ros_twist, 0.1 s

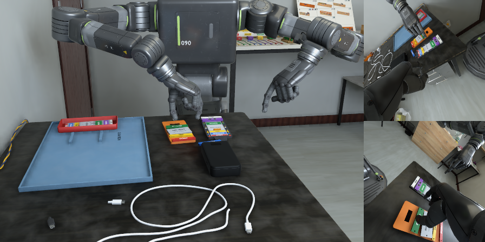R 455 -24 790, 0 0 -100, -18 98 0, 33, tips 15 14 125, 15 80 125, 6 44 74, -10 40 66, -21 40 59. L 464 264 822, -3 11 -99, -29 95 11, 0, tips 33 -77 94, 28 -109 121, 6 -41 64, -10 -37 59, -22 -37 55. Base. Camera 1502 32 1161, -94 -6 -35, -6 100 -1

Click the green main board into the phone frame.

right_twist: {linear: {x: 0.042, y: -0.066, z: -0.003}, angular: {x: 0.01, y: 0.00, z: 0.05}}
right_gripper: {position: 0.033}
right_thumb: {thumb_x: 0.000, thumb_y: 0.000, thumb_z: 0.000}
right_index: {index_x: 0.000, index_y: 0.000, index_z: 0.000}
right_middle: {middle_x: 0.000, middle_y: 0.000, middle_z: 0.000}
right_ring: {ring_x: 0.000, ring_y: 0.000, ring_z: 0.000}
right_little: {little_x: 0.000, little_y: 0.000, little_z: 0.000}
left_twist: {linear: {x: 0.000, y: 0.000, z: 0.000}, angular: {x: 0.00, y: 0.00, z: 0.00}}
left_gripper: {position: 0.000}
left_thumb: {thumb_x: 0.000, thumb_y: 0.000, thumb_z: 0.000}
left_index: {index_x: 0.000, index_y: 0.000, index_z: 0.000}
left_middle: {middle_x: 0.000, middle_y: 0.000, middle_z: 0.000}
left_ring: {ring_x: 0.000, ring_y: 0.000, ring_z: 0.000}
left_little: {little_x: 0.000, little_y: 0.000, little_z: 0.000}
cmd_vel: {linear: {x: 0.000, y: 0.000}, angular: {z: 0.00}}
